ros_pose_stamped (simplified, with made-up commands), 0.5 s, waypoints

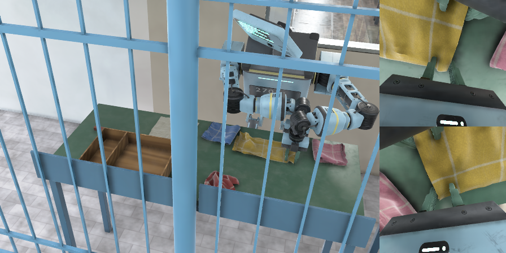R 411 130 14, 4 -5 -100, -6 -100 5, 32. L 514 131 13, -3 -4 -100, -1 100 -4, 31. Base. Camera 1980 75 1170, -79 -23 -58, -28 96 0
right_pose: {position: {x: 0.4110, y: 0.1299, z: 0.0137}, orientation: {x: 0.999, y: -0.032, z: 0.020, w: 0.027}}
right_gripper: {position: 0.0315}
left_pose: {position: {x: 0.5141, y: 0.1308, z: 0.0132}, orientation: {x: 0.005, y: -1.000, z: 0.018, w: 0.015}}
left_gripper: {position: 0.0315}
base: {forward: 0.0000, left: 0.0000, turn_left: 0.000}

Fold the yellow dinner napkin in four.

right_pose: {position: {x: 0.4116, y: 0.1224, z: 0.0115}, orientation: {x: 0.999, y: -0.032, z: 0.020, w: 0.030}}
right_gripper: {position: 0.0204}
left_pose: {position: {x: 0.5142, y: 0.1241, z: 0.0111}, orientation: {x: 0.005, y: -1.000, z: 0.018, w: 0.017}}
left_gripper: {position: 0.0198}
base: {forward: 0.0000, left: 0.0002, turn_left: 0.000}
